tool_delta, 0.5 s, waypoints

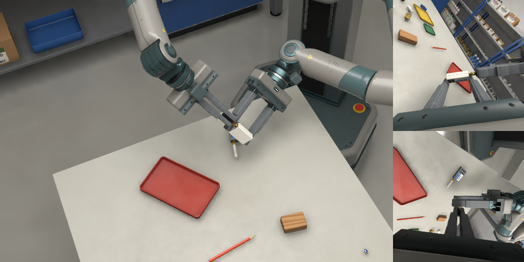R -17 1351 1010, 61 78 -13, 68 -42 60, 7. L 5 1415 1010, -62 36 -69, -60 -79 13, 59. Camera 1524, -6 81 58, 100 7 0

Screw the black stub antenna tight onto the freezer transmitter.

R501499500501500430523 L500500499499500500490
